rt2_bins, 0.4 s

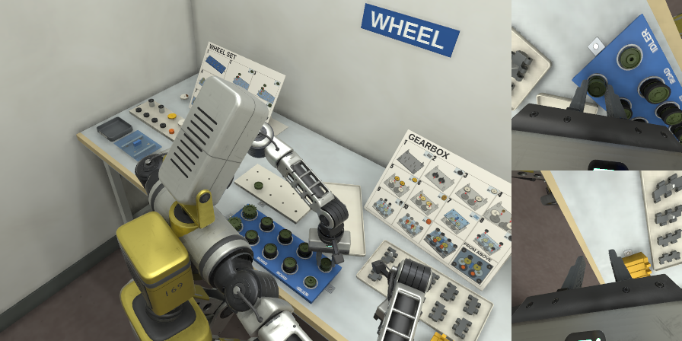R 312 -413 122, 0 0 -100, 100 5 0, 44. L 362 -159 42, 2 -3 -100, -72 69 -3, 31. Base. Camera -215 -588 1045, 44 59 -68, 80 -60 0

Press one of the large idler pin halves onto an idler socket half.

0 128 128 128 128 128 128 154 128 128 138 128 128 128 255 128 128 128
